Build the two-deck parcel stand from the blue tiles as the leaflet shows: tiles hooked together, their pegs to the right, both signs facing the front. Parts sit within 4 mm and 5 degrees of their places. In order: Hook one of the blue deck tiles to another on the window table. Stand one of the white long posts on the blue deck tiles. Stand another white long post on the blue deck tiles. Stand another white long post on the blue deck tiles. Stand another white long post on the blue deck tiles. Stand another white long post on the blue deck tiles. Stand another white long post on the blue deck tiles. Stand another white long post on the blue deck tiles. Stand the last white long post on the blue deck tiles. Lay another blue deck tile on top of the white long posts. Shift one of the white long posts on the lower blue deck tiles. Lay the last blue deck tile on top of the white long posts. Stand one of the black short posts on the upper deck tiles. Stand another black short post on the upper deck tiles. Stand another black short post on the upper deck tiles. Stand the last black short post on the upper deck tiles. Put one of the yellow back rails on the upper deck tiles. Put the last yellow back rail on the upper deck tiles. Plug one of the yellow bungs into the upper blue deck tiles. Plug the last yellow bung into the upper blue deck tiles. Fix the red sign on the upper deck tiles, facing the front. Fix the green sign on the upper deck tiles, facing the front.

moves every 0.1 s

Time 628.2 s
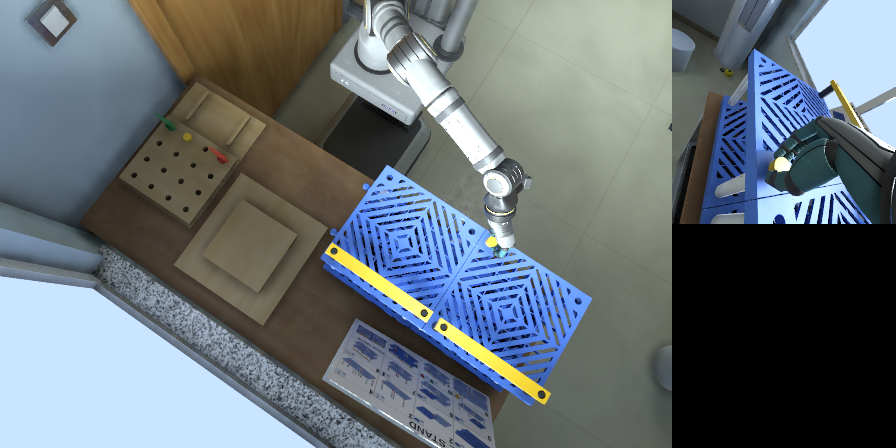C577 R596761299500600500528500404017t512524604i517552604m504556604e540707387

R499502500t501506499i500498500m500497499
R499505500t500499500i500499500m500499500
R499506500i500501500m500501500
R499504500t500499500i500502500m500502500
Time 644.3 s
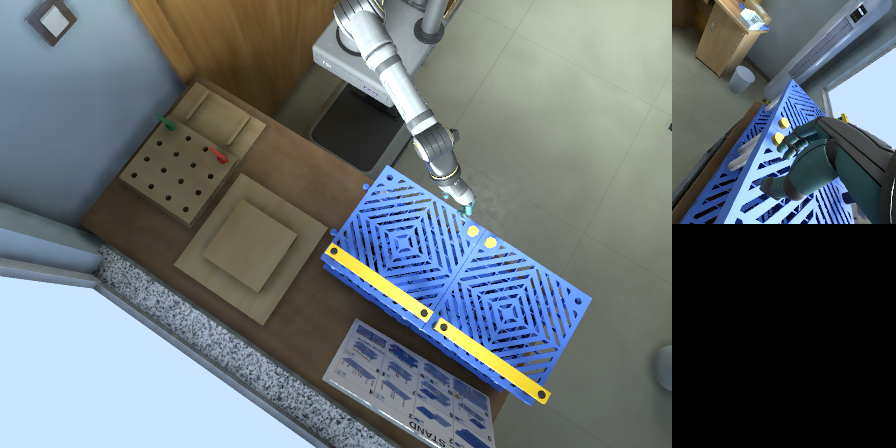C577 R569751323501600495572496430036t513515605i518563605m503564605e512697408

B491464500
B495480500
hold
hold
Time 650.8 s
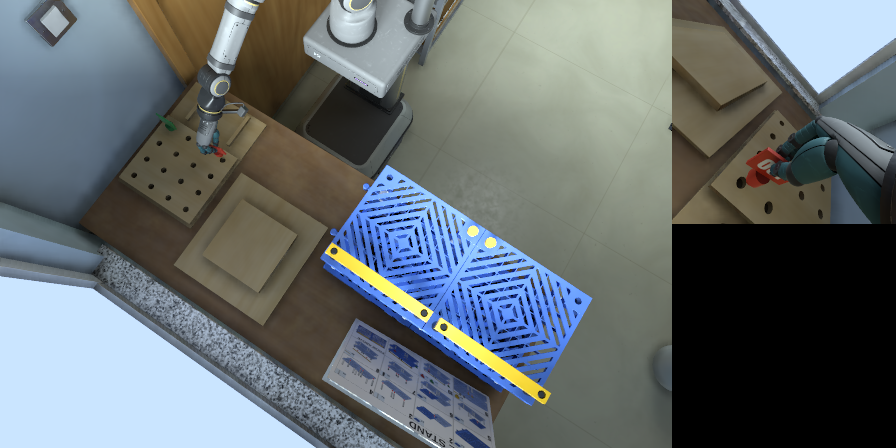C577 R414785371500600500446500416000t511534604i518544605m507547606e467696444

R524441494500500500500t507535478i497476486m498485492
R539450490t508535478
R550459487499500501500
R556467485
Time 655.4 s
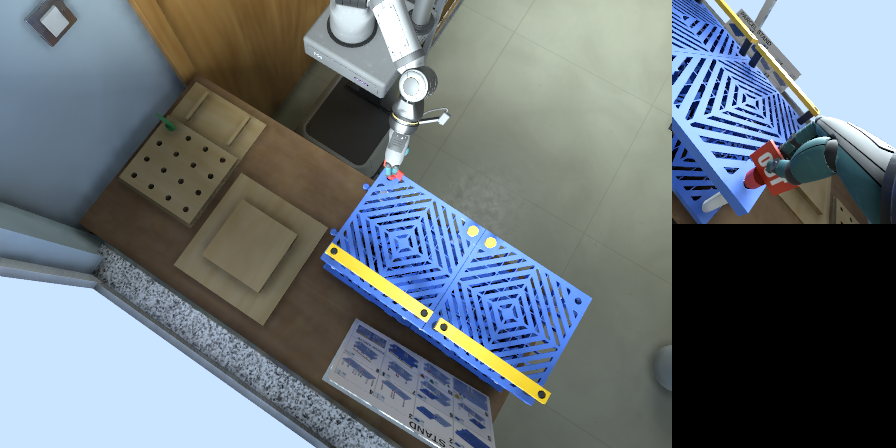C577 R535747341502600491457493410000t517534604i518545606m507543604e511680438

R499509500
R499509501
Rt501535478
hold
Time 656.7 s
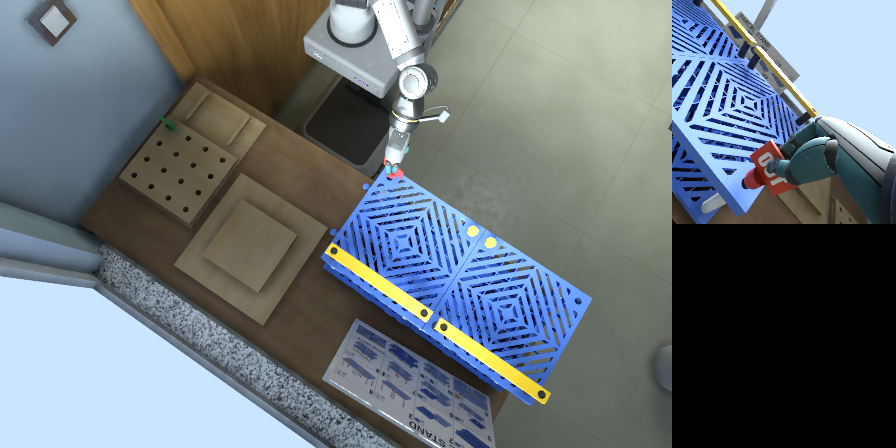C577 R534745341502600491457492410000t517534604i518546606m507543604e511680440

hold
R499501500499495501500
R499502500499490502500
R499504500498487503500
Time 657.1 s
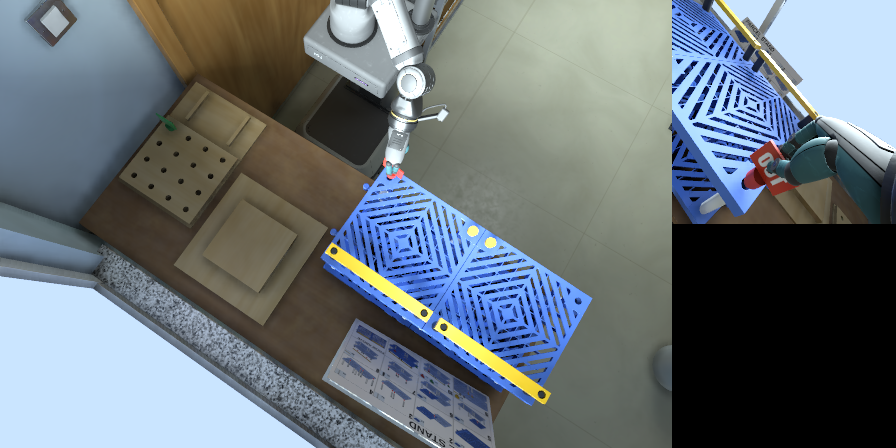C577 R534746341501599490464491407000t517534604i518546606m507543604e511680440

R499504500498487503500
R499503500499491502500
R499501500499495501500
R499505501t499535479m497491495
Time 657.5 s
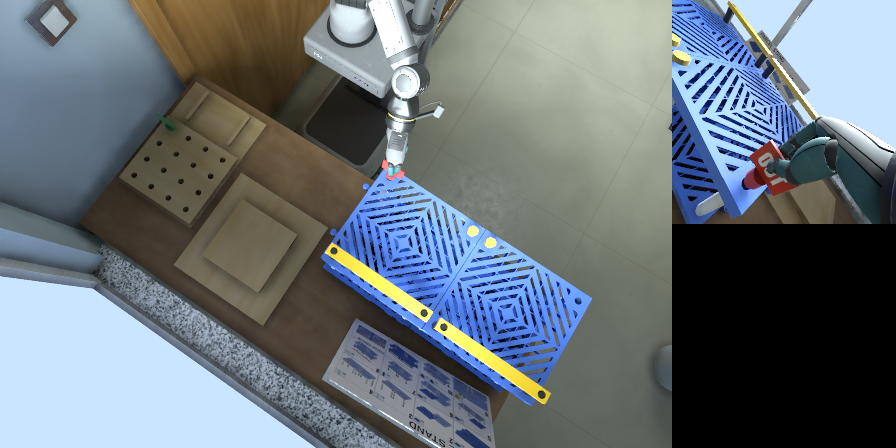C577 R535747341500599488473489404000t516534604i518546606m507543604e510679441

R499509501
R499509501
R499505500m502492495
hold
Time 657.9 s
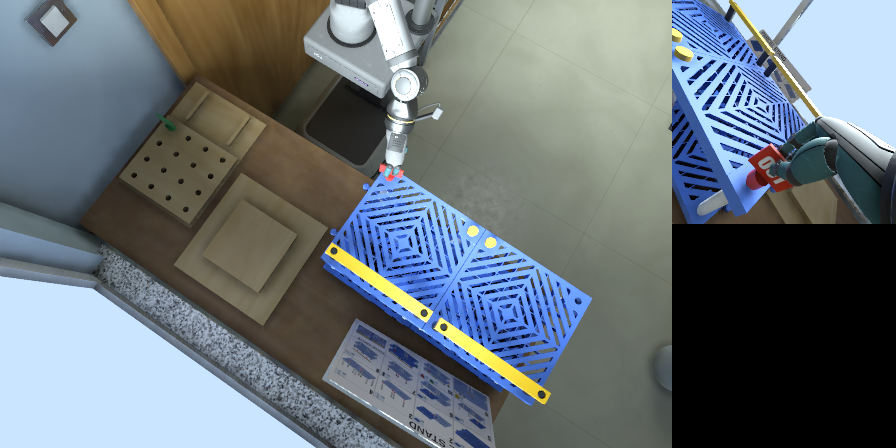C577 R535750341500599488473489404000t512534604i518545606m503546605e510679441

hold
Ri497475485m501487493
Rt506534479i497476486m500484491
R499499500500503500500t509533479i498479487m498482490
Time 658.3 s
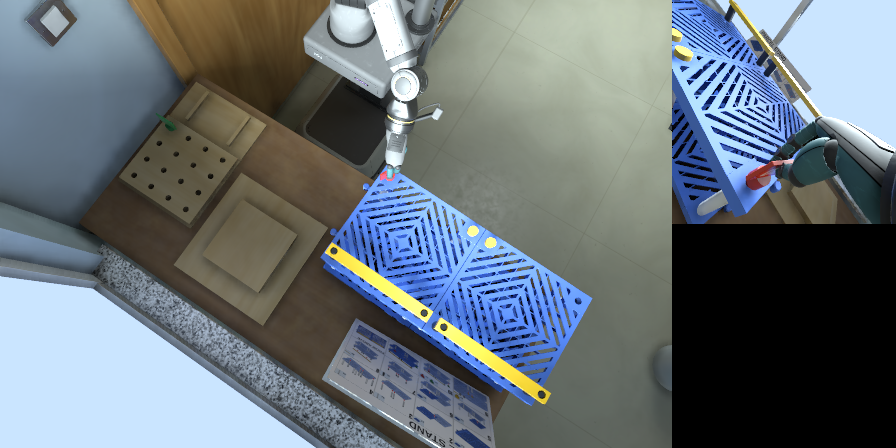C577 R535750341500599488473489404000t503536602i518538603m506549606e510679441

R499500500500506500500t513532480i498484490m497480489
R498500500500509500500t517532481i498487492m501481490
R498501500500509500500t518533480
R498501500500509500500
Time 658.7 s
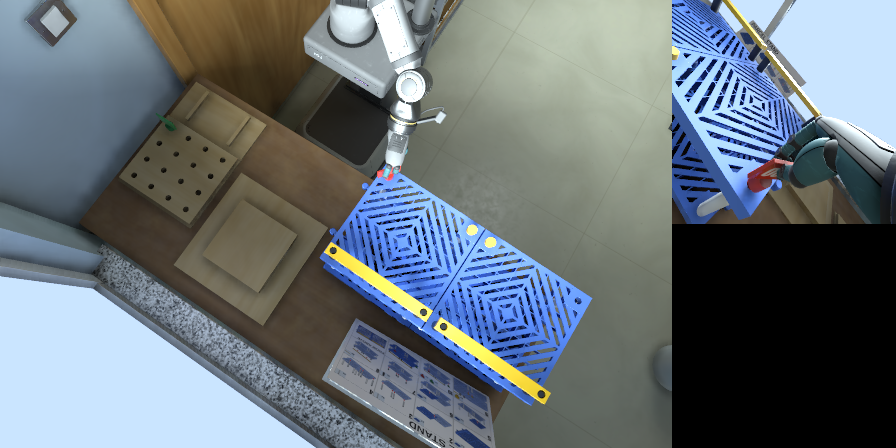C577 R534750341499599488464488407000t503535603i518539603m502549606e511680440

R499501501501509500500t519534479i498485491
R499500501501510500500
R499500501500510500500
R499501500500509501500
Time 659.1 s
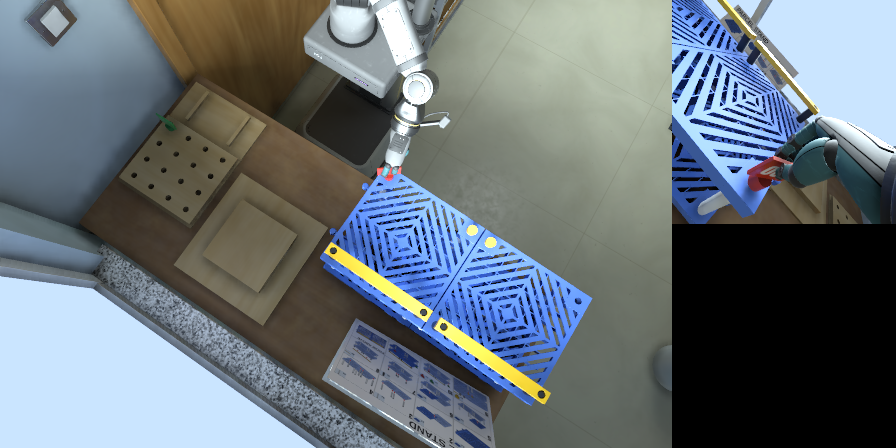C577 R534750341498599489455489411000t504535603i518540604m502549606e512681438

R499501500500509501500t519535478i498483489m503482490
R499501500500509500500
R499500500500509500500
R499501501500509500500
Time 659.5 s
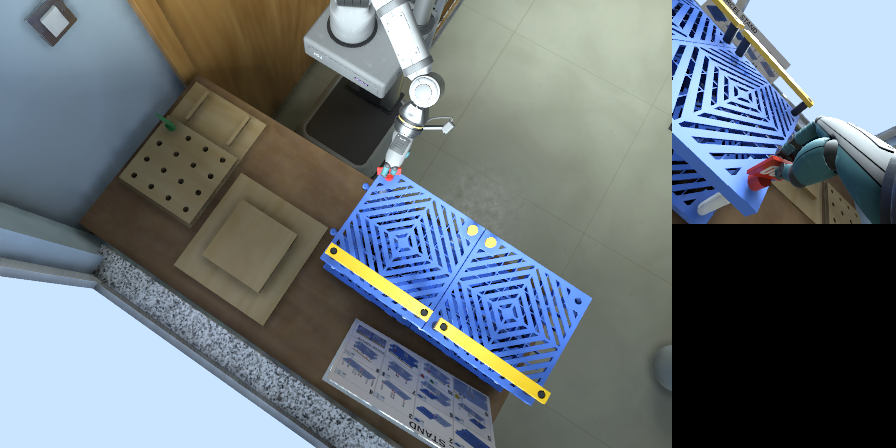C577 R534751341496599489445489417000t505535603i518540604m503549606e513682435

R499500501500509500500t520535477m502481489
R498501500500510500500
R499501500500510500500
R499501500500509500500
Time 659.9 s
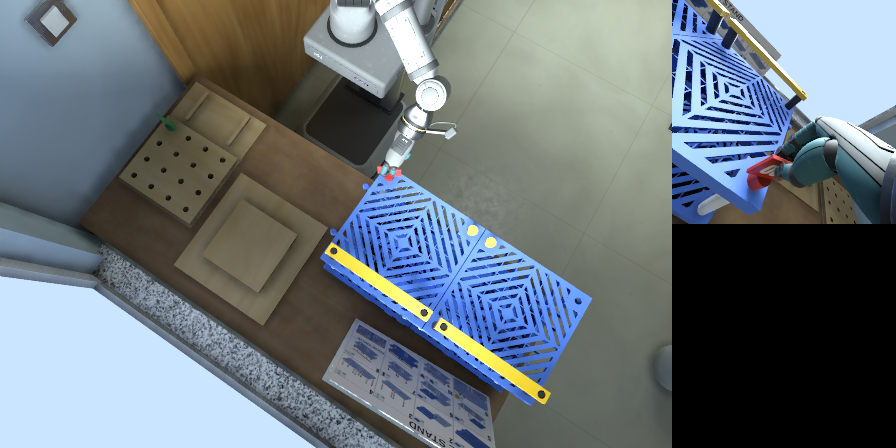C577 R534751341495599489435488425000t506535603i518541604m503549606e514683433

R499501501500508500500t521535477
hold
R498500500500503500500
hold
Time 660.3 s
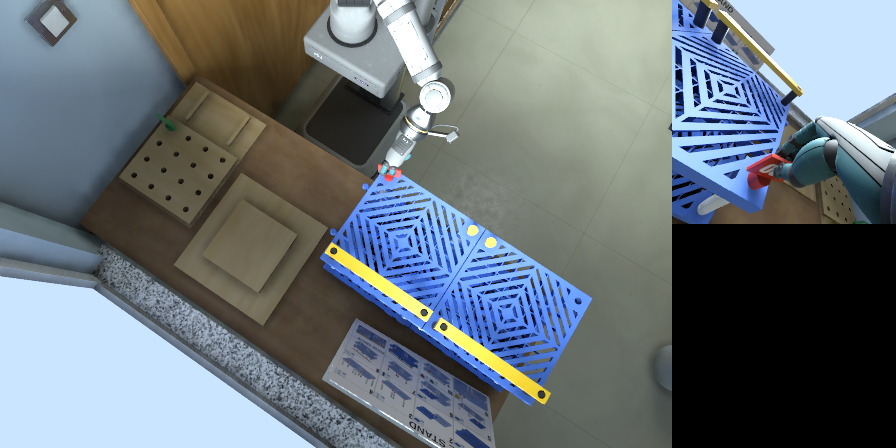C577 R534751341494599490431488429000t507535603i518542604m503548606e515684431

hold
hold
R499501500500502500500t520536476i498479488
R499501500500505500500
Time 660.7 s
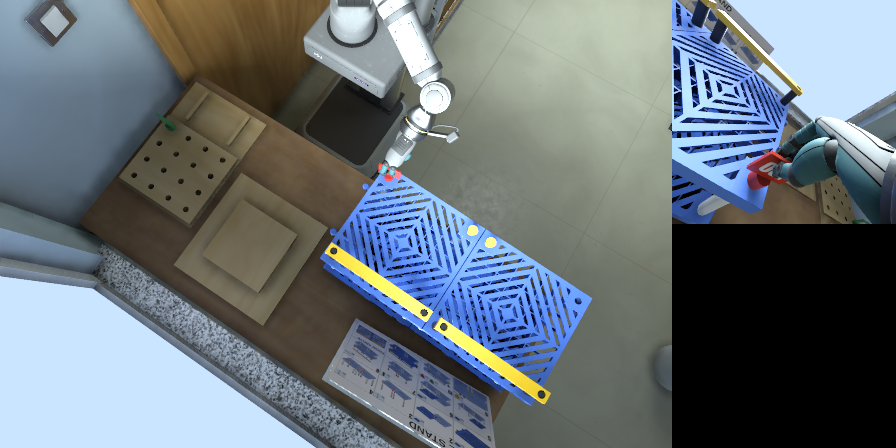C577 R534751341494599490430488429000t508535604i518543605m503548606e515684431

R499500500500507500500
R499500501501508500500
R498500501500508500500t517536476i498476486m502485490
R498500500500508500500t513536476i498474485m501488492
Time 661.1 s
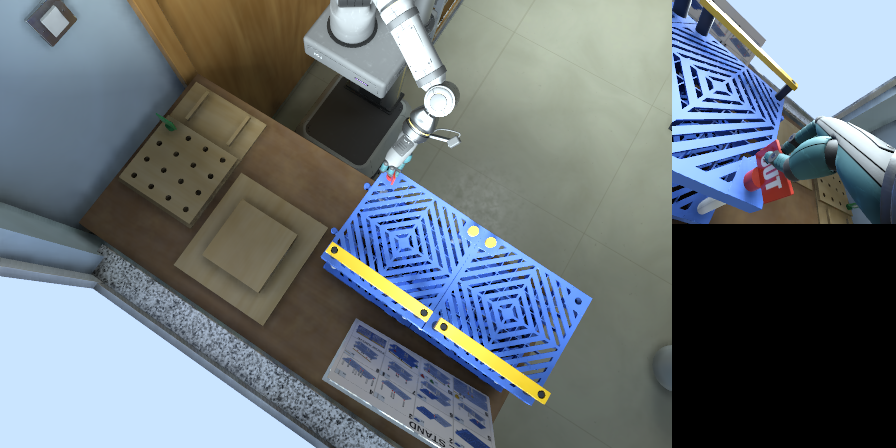C577 R534752341493599491424488436000t530546599i517543605m504534598e516685429

R499500500500508500500t498528482i498472484m500496499
R499500500500508500500t487512493i499484490m500502503
R499500500500508500500t487503500i499493496m500502502
R499499500500507499500
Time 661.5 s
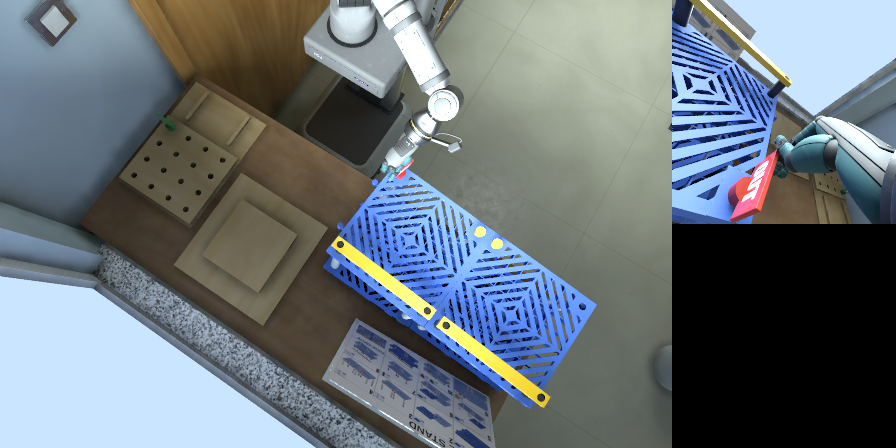C577 R534752341492599491418488444000t529558591i516529598m504534599e518687427

R499499501500505499500t488500501i500497498m500502501
Rt487495505i500500501m500504503
Rt486491507i500503502m500505503
R499500500
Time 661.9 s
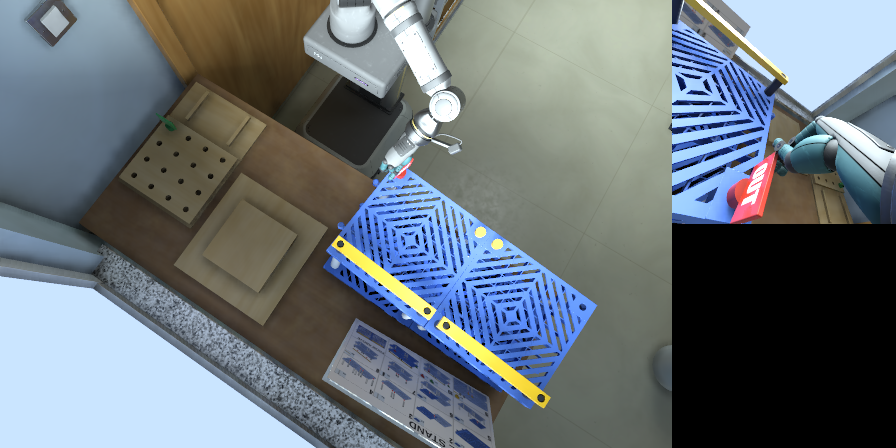C577 R534751341492599492416489447000t528555594i516534602m504538602e518688426

Rt487497503i500497498m500501500
Rt489501500i500493496m500498499
Rt489504498i500491494m500496498
Rt490507495i499488492m500495497
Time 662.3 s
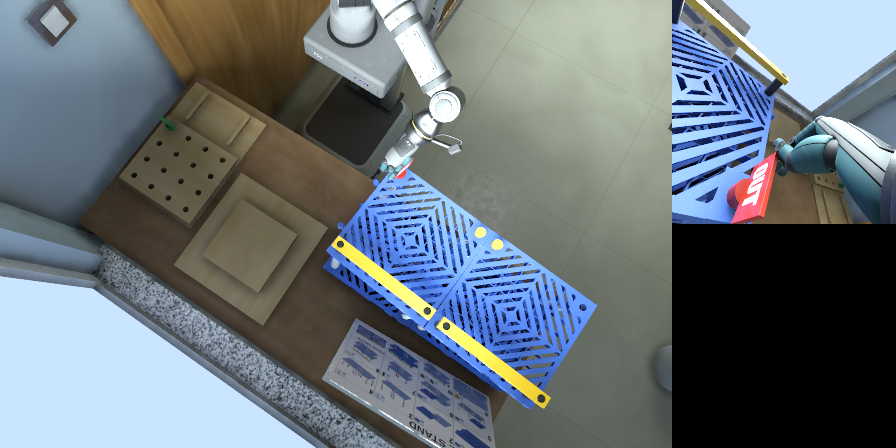C577 R534751341492599492416489447000t528557593i516533601m504536601e518688426

R499500500500502500500t491509494i499487491m500496498
R499500500500505500500t489503499i499492495m500499500
R499500500500507500500t488496504i500497499m500503502
R499500501500508500500t487492506i500502501m500505503
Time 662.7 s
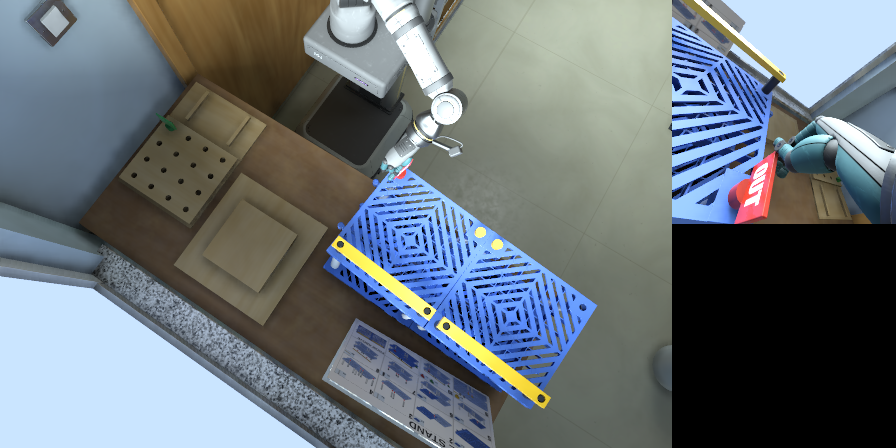C577 R534751341492599492413489451000t528556594i516532601m504535601e519689425

R499500501500508500500t487494505i500499500
R499500500500508500500t488499502i500495498m500501501
R499501500500508500500t489502500i500492496m500498499
R499501500500507500500t490506497i499489494m500496498
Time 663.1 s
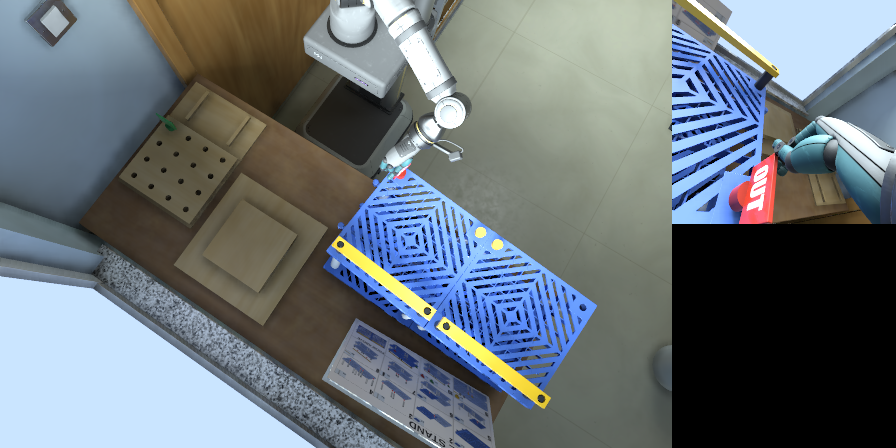C577 R534751341491599493409489460000t527555594i516534602m504537602e520690423

R499501501500505501500t490509494i499487491m500496497
Rt491511492i499485490m500496497
R499500500t490510493
Ri499488492
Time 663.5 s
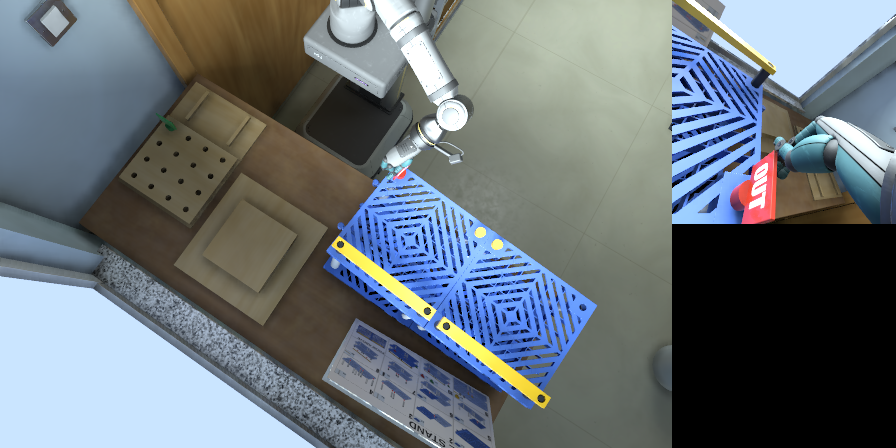C577 R534751341490599493408488463000t528558593i516530600m504533599e521691422

Rt489503499i499493496m500502502
Rt487497503i500498499m500504503
Rt487494505i500500501m500505504
Rt487497503i500498499m500503502
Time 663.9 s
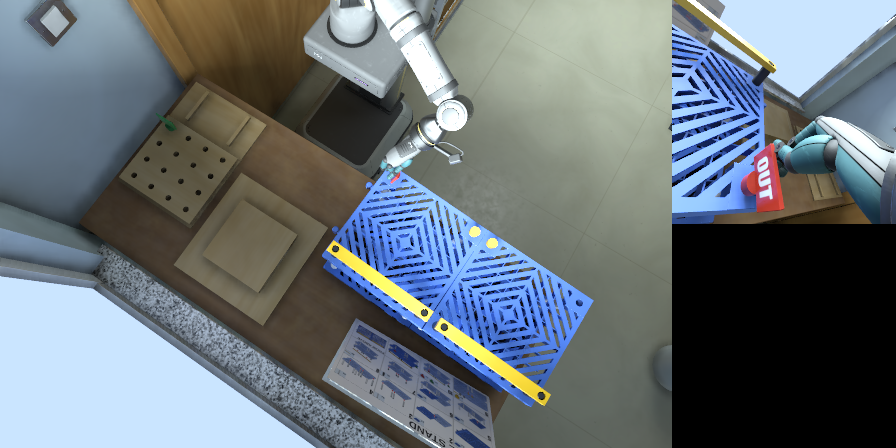C577 R534751341490599493408488463000t528554595i517535603m504537602e521692422

Rt487496503i500497498m500503501
Rt488500501i500493496m500500499
Rt489503499i500492495m500498499
R499500500500499499500t490508496i499489494m500496498
R499500500500496499500t490506497i499490494m500497499
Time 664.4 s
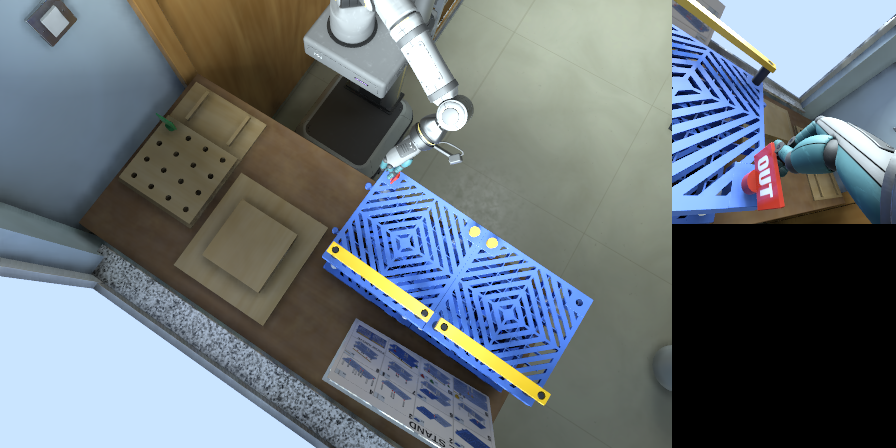C577 R534752341490599493408488463000t527555595i516534602m504536601e521691422

R499499501500493500500t488499502i500495498m500501501
R499499501500491500500t487495504i500497499m500504502
R499499501500491500500t487496503
R499500500500492500500t488501500i500492496m500501500e493496504
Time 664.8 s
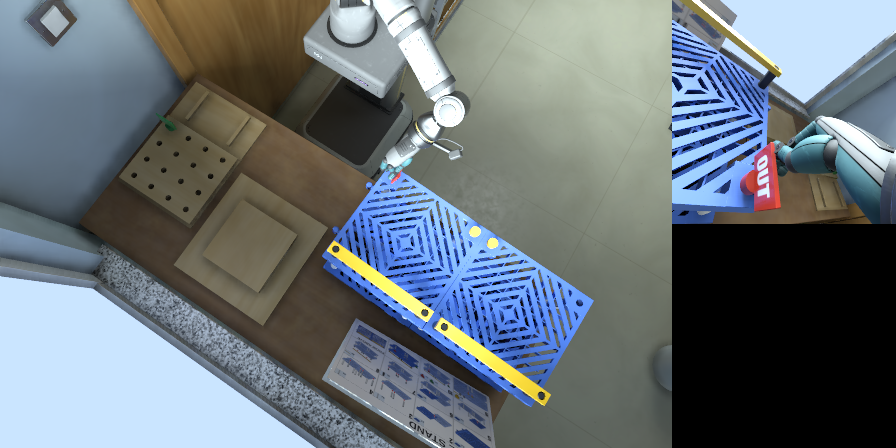C577 R534751341491599492412489454000t528553596i517536603m504538602e519689424

R499499500500494500500t488505498i499489494m500497499
R499500500
Rt490511493i499486491m500495497
Rt491514491i499484490m500495497
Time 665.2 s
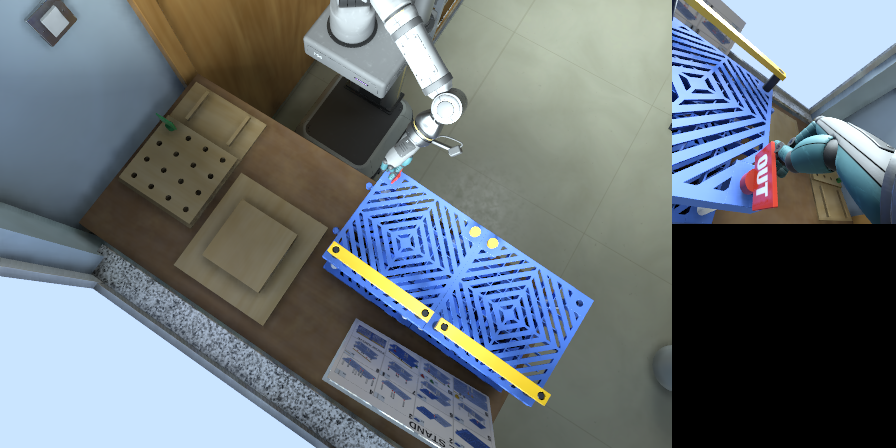C577 R534751341492599492414489450000t528554596i516534602m504535601e518689425

Rt490512492i499486491m500497498
Rt489503497i499493496m500501501
Rt488502498m500503502
R499499500500502500500t487497502i500498499m500505503
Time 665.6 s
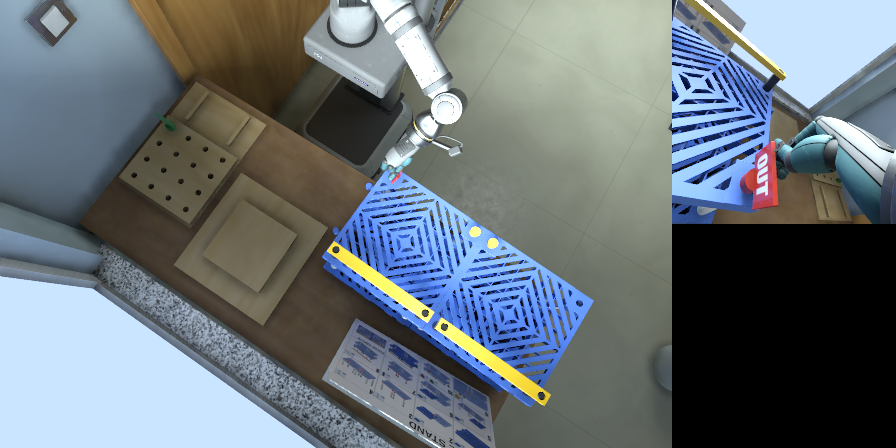C577 R534751341492599492414489450000t528555594i517532601m504533600e518689425

R499500501500505500500t487498503
R499500501500508500500t488503501i499494497m500501501
R499500501500509500500t489506498i499491495m500498499
R499499500500509500500t490509495i499488493m500496498
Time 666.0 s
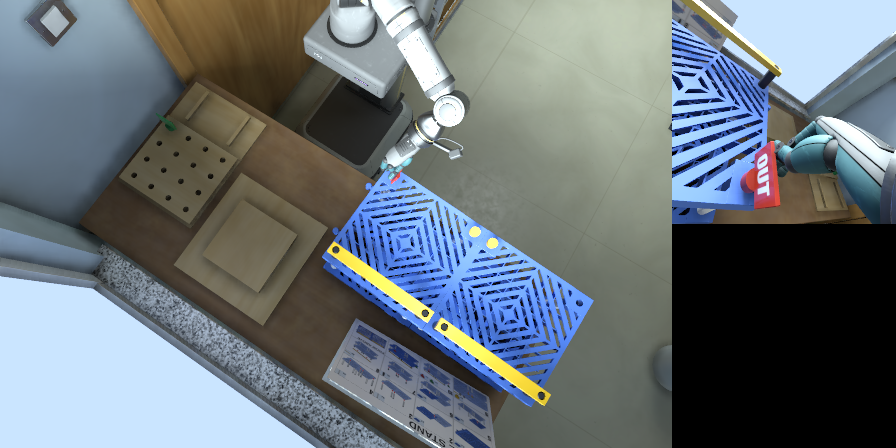C577 R534751341491599492411489455000t528554596i517535603m504536602e519690423

R499499500500508500500t490512492i498485490m500496497
R499500500500508500500t490514490i498484489m500496497
R499500501500507500500t490511493i498487491m500499499
R499500501500505500500t488505498i499492496m500502502
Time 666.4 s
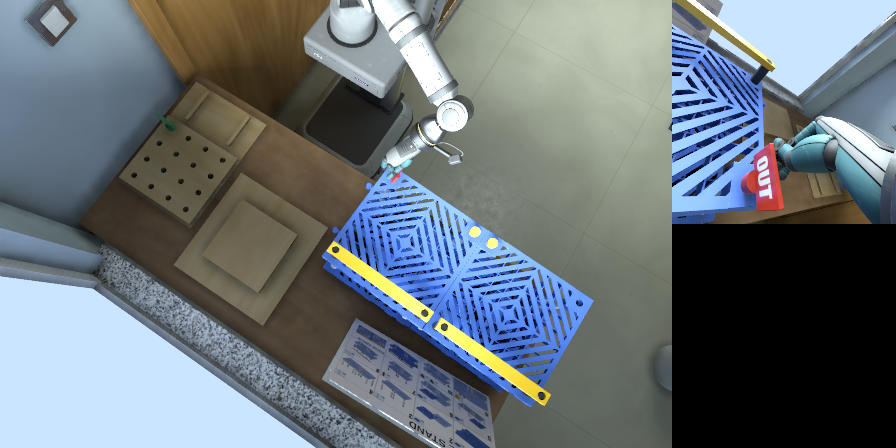C577 R534752341490599493407489465000t529556594i516530600m504531599e520692421

Rt489507496i499491494m500502501
Rt489511493i499488492m500499500
Rt489511493m500499499
Rt488506497i499492495m500501500
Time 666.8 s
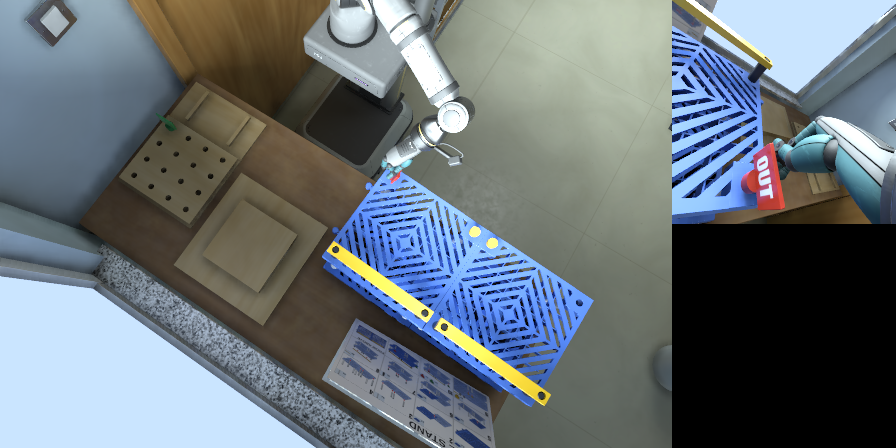C577 R534752341490599494406489467000t529556595i516531600m504532599e521693421

R498499500t489510494i499490493m500501500
R495499501t490512492i498487492m500499500
R491499502t490513491m500498499
R487500504t490512492
R486500504i498485490
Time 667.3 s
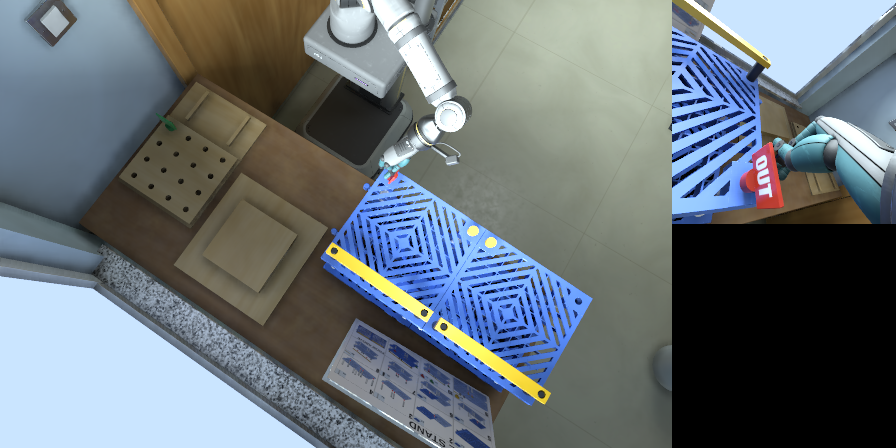C577 R532752342490599493406489467000t529556594i517532601m504531599e520692422

R485500504t486495505i500500499m500506504
R486497504t486491506i500504502m500507505
R486486505t486487506i500508503m499508505
R487475505t486488504i500507503
